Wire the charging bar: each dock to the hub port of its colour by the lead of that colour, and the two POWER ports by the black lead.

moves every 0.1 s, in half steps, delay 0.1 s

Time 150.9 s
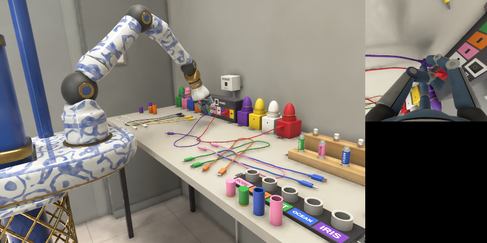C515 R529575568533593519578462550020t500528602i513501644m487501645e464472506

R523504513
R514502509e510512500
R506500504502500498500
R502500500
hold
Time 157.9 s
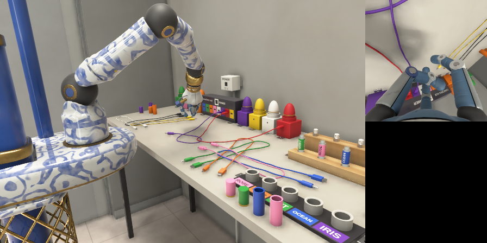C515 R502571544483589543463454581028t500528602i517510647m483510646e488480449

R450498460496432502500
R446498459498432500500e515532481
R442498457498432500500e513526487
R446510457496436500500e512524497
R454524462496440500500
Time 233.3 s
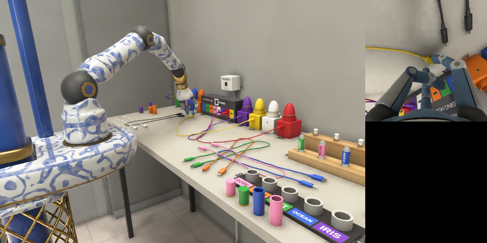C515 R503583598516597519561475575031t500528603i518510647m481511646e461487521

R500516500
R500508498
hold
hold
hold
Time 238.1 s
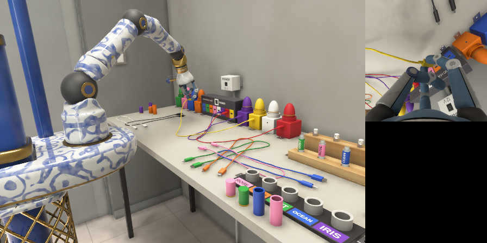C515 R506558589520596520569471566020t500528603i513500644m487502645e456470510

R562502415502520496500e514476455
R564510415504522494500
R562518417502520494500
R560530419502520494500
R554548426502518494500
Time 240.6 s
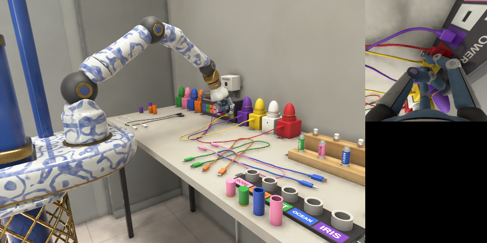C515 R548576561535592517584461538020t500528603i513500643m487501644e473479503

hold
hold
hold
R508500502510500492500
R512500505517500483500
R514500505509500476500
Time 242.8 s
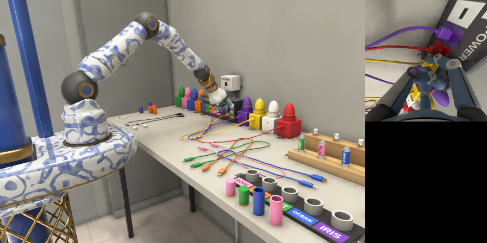C515 R549576561547585524578447534020t500528603i513501644m487503645e468475505

Ri499503498m501502498
Ri511506498m488507499
Ri511506498m489506498
Ri511506497m488506498
Ri503504502m499502501
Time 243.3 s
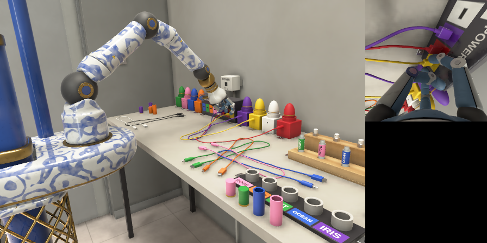C515 R549576561547585524577447534033t500528603i522506642m478508643e468475505

Ri496503505m504500503
Rt500500499i490499503m506499503
Ri487497502m505498502
Ri494498501m503499501
Ri500500501
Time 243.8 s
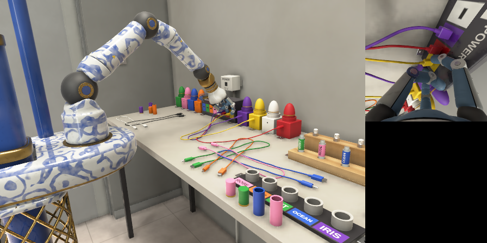C515 R549576561547585524577447534029t500528602i516508645m481509646e468475505

Rt500500501i504502501
Ri506503500m501500500
hold
R496498498i501501500m501501500
R479490487500504500500i498499500
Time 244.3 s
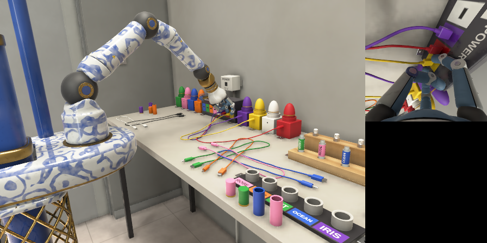C515 R549576561547585524577447534031t500528603i520510646m483509646e468475505

R453482478500510502500i497499500
R415478476498522504500
R389482483498532506500
R376488496498542508500
R375492508498548510500
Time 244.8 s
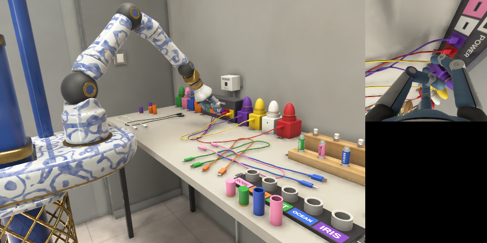C515 R526572556548587513585450517029t500528603i517509646m483510646e447464511

R375496520497552512500e404496537
R377496524497554512500
R381498524499554512500
R381498526499554512500
R381498526501556512500
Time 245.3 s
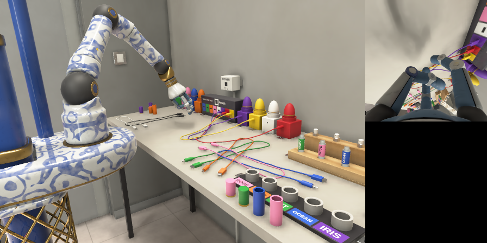C515 R494571560540591491588459475029t500528603i517509646m483510646e425464519

R383500526503554512500
R383500526503554512500
R381498526503552512500
R379498528506550510500
R381500528506548508500
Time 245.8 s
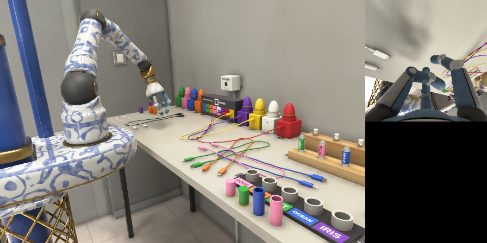C515 R463571567524595480569468435029t500528603i517509646m483510646e413467521

R386512535506544508500
R404524535506538506500
R443536525504524504500
R478540509502512504500
R498526502
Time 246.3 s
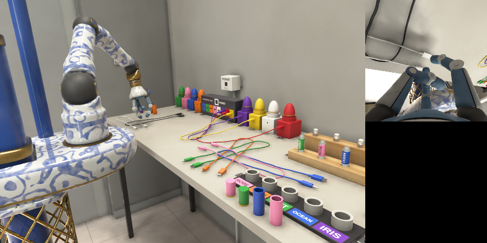C515 R443578573514596477550473417029t500528603i517509646m483510646e406472525

R502510500502502502500
hold
hold
R500498500i501501500m499501500
hold
hold
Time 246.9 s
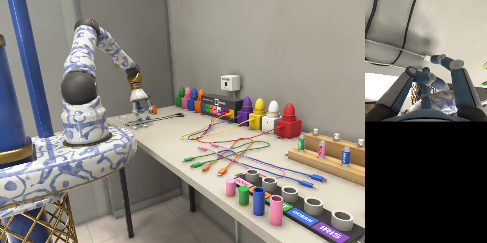C515 R443579573513597478549474417029t500528603i517510646m483510646e406473526

hold
hold
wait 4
R500514496500496500500
R500528492500492500500
R500532492
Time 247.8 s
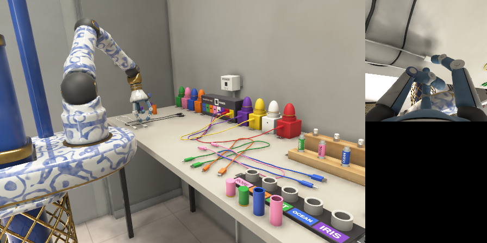C515 R443582572514597478552474418030t500528603i518510646m482510646e406473526

R500530496500496500500
R500520500
R500510500
hold
hold
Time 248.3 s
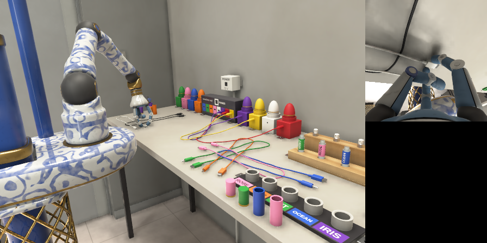C515 R443586572514597479553474419030t500528603i518510646m482510646e406475528

hold
R500500500
R500502500
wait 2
Rm499500501
hold
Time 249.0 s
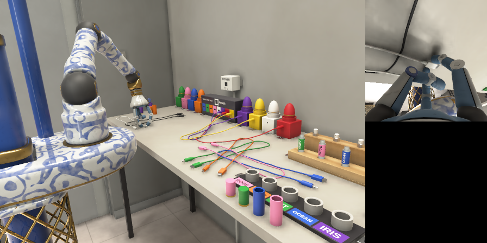C515 R443587572514597479553474419030t500528603i518510646m482511646e406476528

hold
R502500500500504500500m498499501
R502498498500506500500
Rm497499501
Rm498500501
Rm500501500
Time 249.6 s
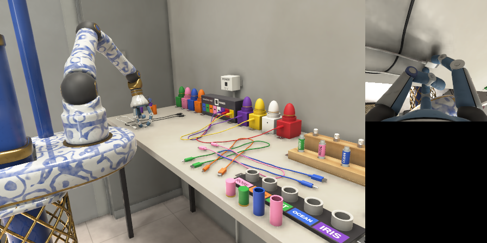C515 R443586572513597478551474418031t500528603i518510646m481510647e406476528

Rm501502499
Rm502502499
R500498500
Rm500499500
hold
hold
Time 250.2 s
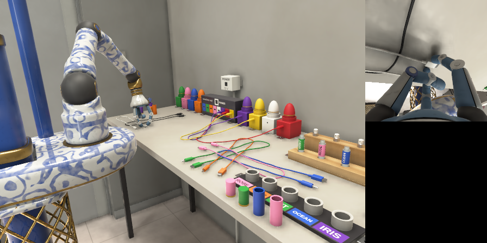C515 R443586572513597478551474418030t500528603i518510646m482510646e406475528

hold
Ri496497500m505497500
hold
Ri496498500m504498500
hold
Ri496499500m503499500
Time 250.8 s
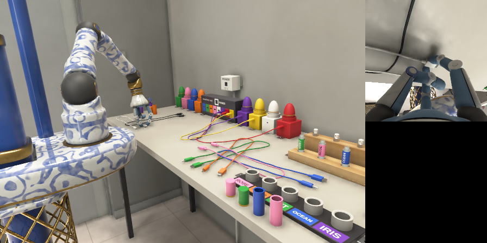C515 R443586572513597478551474418026t500528603i515508647m485508647e406475528

Ri495499499m505498499
Ri494498499m506498499
Ri493498498m507498498
Ri492498497m507498497
Ri492498495m507498495
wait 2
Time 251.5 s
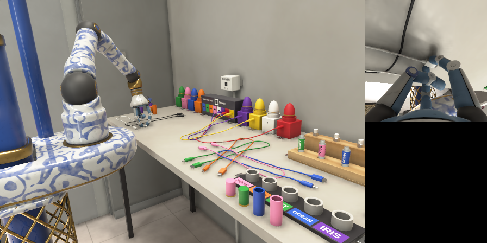C515 R443586572513597478551474418023t500528603i514507647m486507647e406475528

Ri493497500m507497500
Ri481490488m520490488
hold
Rm520493487
Ri482498490m518499490
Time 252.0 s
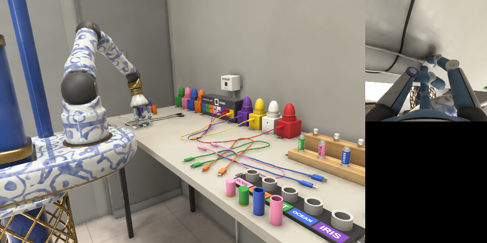C515 R443586572513597478551474418020t500528603i513500645m487500645e406475528

Ri482500491m518501492
hold
hold
hold
R500484500
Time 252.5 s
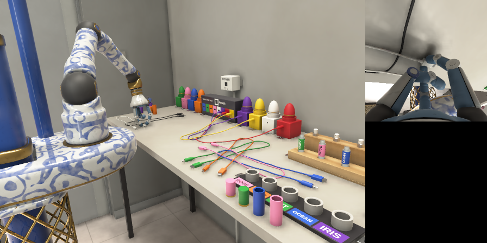C515 R443586572513597478551474418020t500528603i513501645m487501644e406475528

R500470500
R500470500
R500478500
R500488500
hold
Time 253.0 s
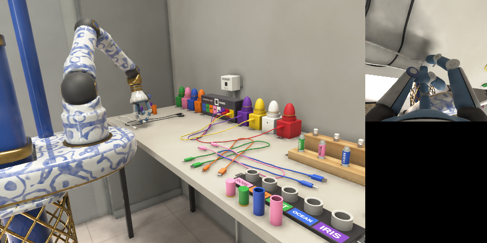C515 R443580572513597478551474418020t500528603i513501645m487501645e406472525

hold
hold
R496478498500498500500
R500458494498492498500
R528454495498480498500
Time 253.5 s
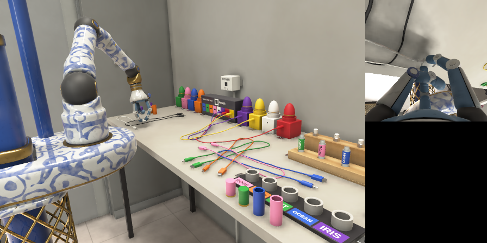C515 R442577572514597478552474418020t500528603i513501645m487501645e406470523

R564464499498468498500
R588478502496460498500
R592490502496456498500
R588498502496456496500
R586502502498454496500
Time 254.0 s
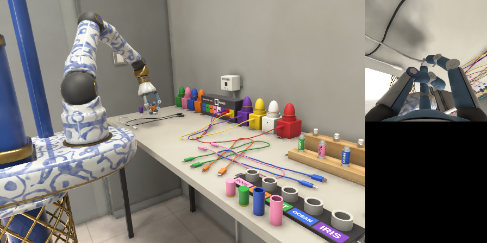C515 R461571572522596482575471440020t500528603i513501645m487501645e415468523

R586502500498452496500
R584504500498452496500
R582504502498452494500
R582506502500452494500
R584506500500452496500
